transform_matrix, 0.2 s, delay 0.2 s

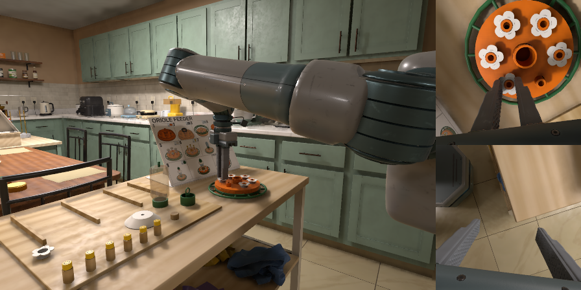R 587 -336 1006, 2 23 -97, 99 -11 0, 97. L 691 83 878, 0 1 -100, -100 10 0, 22. Base. Camera -90 626 1154, 82 -55 -17, -56 -83 0
right matrix: 0.104 0.994 0.024 0.587 0.967 -0.107 0.230 -0.336 0.231 0.000 -0.973 1.006; gripper: 0.097
left matrix: -0.096 -0.995 -0.002 0.691 -0.995 0.096 0.005 0.083 -0.005 0.002 -1.000 0.878; gripper: 0.022
base: 0.000 0.000 0.000

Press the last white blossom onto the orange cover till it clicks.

right matrix: 0.104 0.994 0.026 0.586 0.968 -0.107 0.229 -0.336 0.230 0.001 -0.973 1.008
left matrix: -0.096 -0.995 0.000 0.690 -0.995 0.096 0.004 0.083 -0.004 0.000 -1.000 0.882
